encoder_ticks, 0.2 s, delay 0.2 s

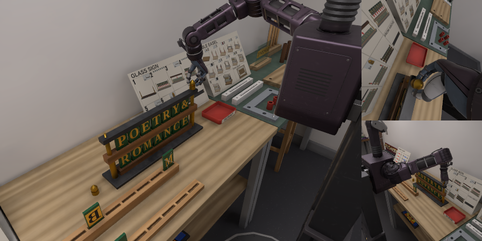R joints 107 25 -130 85 107 -73 166, 532 -140 243, 18 37 -91, -40 -82 -41, 26, tips 14 19 104, 21 55 106, 6 60 105, -8 35 47, -18 35 43. Torso joints 849. Base. Camera -36 652 729, 51 -64 -58, -78 -62 -1
3261,2336,573,3010,3265,1218,3937,26,14,19,104,21,55,106,6,60,105,-8,35,47,-18,35,43,849,0,0,2048

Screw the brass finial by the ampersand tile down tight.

3258,2339,576,3014,3254,1220,3900,38,13,15,104,19,65,105,6,64,105,-8,34,53,-18,34,48,849,0,0,2048
